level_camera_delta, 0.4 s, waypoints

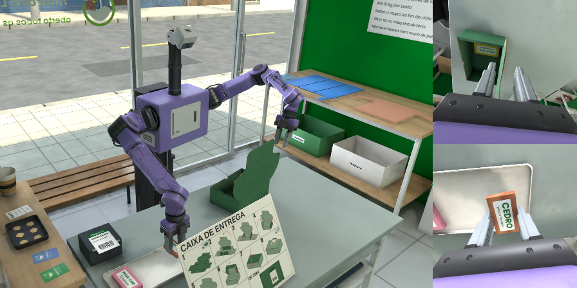R -99 935 1071, 0 100 0, 71 0 71, 44. L 329 745 1563, -18 97 -19, 77 2 -63, 34. Base. Camera 1001, 2 44 90, 100 -5 0

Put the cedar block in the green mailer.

R527443587501498501490 L500500501 B500500500
